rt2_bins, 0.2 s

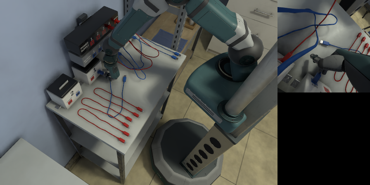R 498 357 37, 64 24 -73, -70 -19 -68, 0, tips 71 53 106, 20 45 120, 5 46 118. Base. Camera -109 656 841, 42 -38 -82, -61 -79 5

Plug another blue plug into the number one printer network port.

0 133 130 126 128 128 128 255 128 128 128 128 128 128 128 128 128 128 128 128
